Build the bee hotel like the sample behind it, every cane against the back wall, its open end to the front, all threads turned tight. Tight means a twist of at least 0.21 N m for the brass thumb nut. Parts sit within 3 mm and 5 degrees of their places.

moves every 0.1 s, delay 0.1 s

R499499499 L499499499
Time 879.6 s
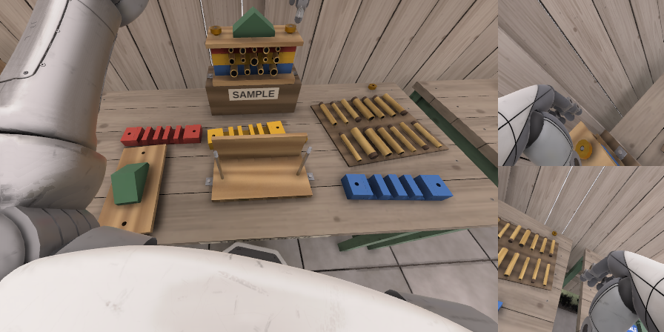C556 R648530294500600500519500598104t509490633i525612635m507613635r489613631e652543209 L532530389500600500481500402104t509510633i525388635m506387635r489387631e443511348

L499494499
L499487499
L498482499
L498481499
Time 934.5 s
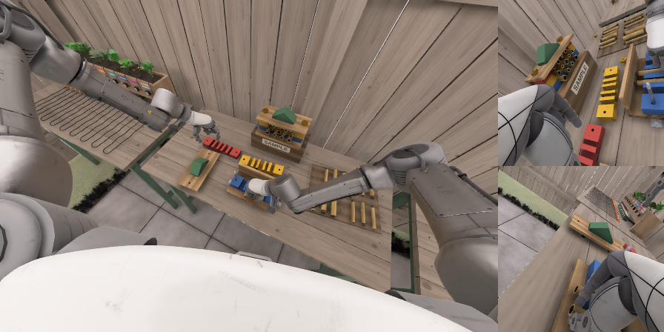C556 R505680331495600500416496554003t516536634i517563635m507549568r489547560e603586310 L454642386500600500404500470041t512489634i516409636m507453580r489457571e394525336

hold
Rt500500499i500501499
Rt500499500i500501500
R501500499t499497500i499503500
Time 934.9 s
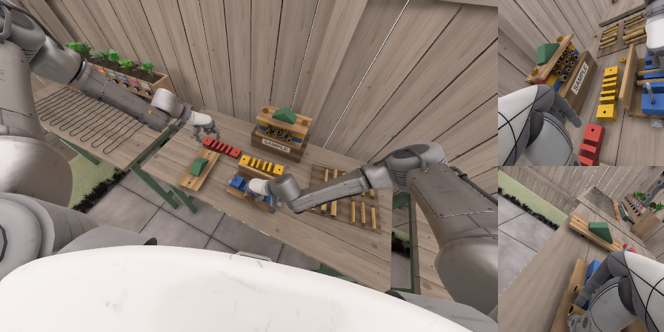C556 R505680331495600500416496554006t516534634i517565635m507549568r489547560e604586310 L454642386500600500404500470041t512489634i516409636m507453580r489457571e394525336

hold
Rt500499500i500503500m500500502r500498503
Ri500502500m500498507r500497507
Rm499499505r500497507
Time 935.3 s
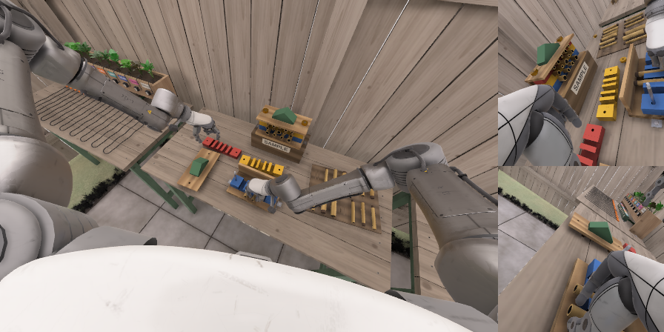C556 R505680331495600500416496554010t515532634i517567635m507549568r489546561e604586310 L454642386500600500404500470041t512489634i516409636m507453580r489457571e394525336

Rm499499508r500499506
Rr500500504
Rm500500506r500500503
Rm500500502r500500502
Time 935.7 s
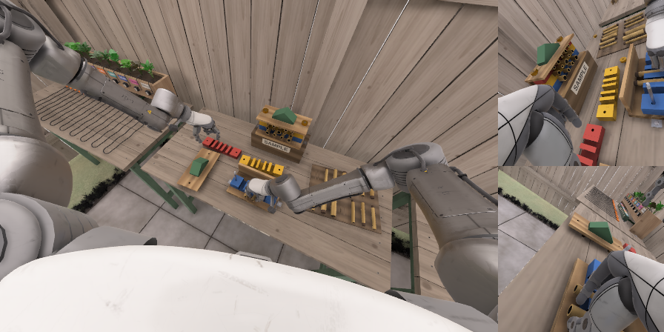C556 R505680331495600500416496554010t516532634i517569635m507547577r489544569e604586310 L454642386500600500404500470041t512489634i516409636m507453580r489457571e394525336

R500499499m500500502
Rr500500501
R500499499
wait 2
R500489498
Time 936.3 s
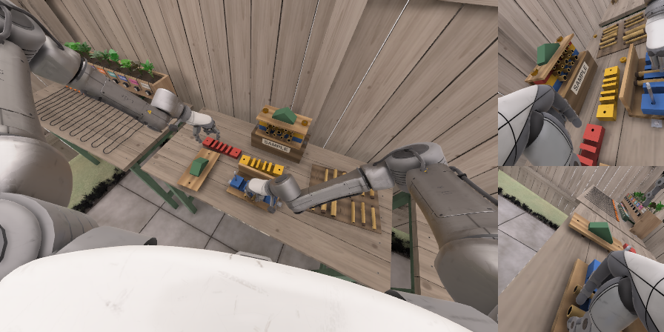C556 R505680331495600500416496554010t516532634i517569635m507547580r489543571e603586310 L454642386500600500404500470041t512489634i516409636m507453580r489457571e394525336

R500477498
R500461496500501500500e503467513
R501451494t500499500i500501500e505457514
R514449494501500500500e514453507
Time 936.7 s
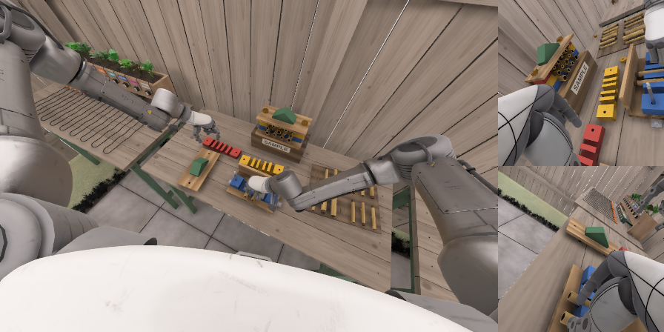C556 R504672331495600500416496554010t516532634i517569635m507547580r489543571e604579312 L454642386500600500404500470041t512489634i516409636m507453580r489457571e394525336

R531455495501499499500t500498500e528455495
R548472497501498499500e538463483
R560488500501497499500i500501500
R566498501501497499500i499501500
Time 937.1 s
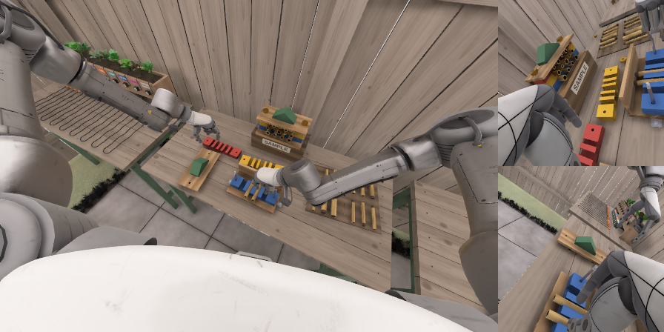C556 R515654329496600502416496553012t515531634i517570635m507547580r489543571e616561310 L454642386500600500404500470041t512489634i516409636m507453580r489457571e394525336

R567500500501497499500t500499500i499502500
R565502497502497499500
R564505493503497498500
R563508489503496498500i500501500
